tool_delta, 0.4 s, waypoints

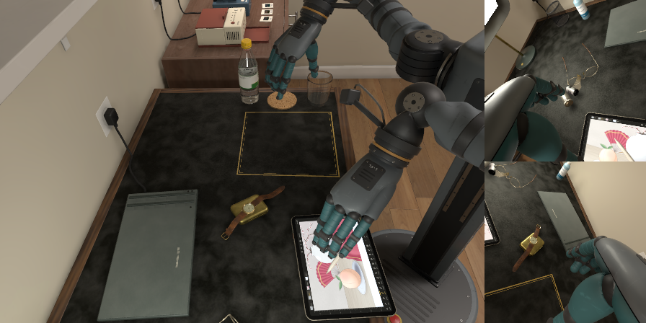R 92 456 676, 0 100 0, -77 0 -64, 92, tips 15 -12 123, 19 106 124, 4 85 123, -13 92 123, -28 98 105. L 135 505 333, 0 100 0, 77 0 64, 96, tips 15 12 123, 21 -106 124, 4 -106 125, -13 -107 122, -28 -104 102. Camera 719, -5 72 69, 100 7 0

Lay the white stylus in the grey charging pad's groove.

R500500500500500500479i496500500m502458455r502448448l507441456 L500500499500500500500
